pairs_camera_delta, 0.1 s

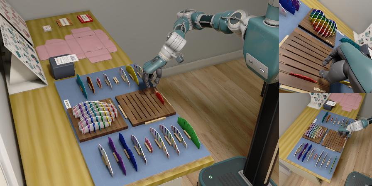R 55 -36 1479, -3 82 57, -96 14 -25, 4, tips 15 33 124, 15 60 126, 6 43 74, -10 40 66, -22 39 60. Camera 947, -1 -81 -59

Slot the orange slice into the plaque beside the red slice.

position x=-51 y=-11 z=+16 rotation rx=-0.1 ry=-0.8 rz=+0.2 grip=+1 thumb thumb_x=+0 thumb_y=+0 thumb_z=+0 index index_x=+0 index_y=+0 index_z=+0 middle middle_x=+0 middle_y=+0 middle_z=+0 ring ring_x=+0 ring_y=+0 ring_z=-1 little little_x=+1 little_y=+0 little_z=-1
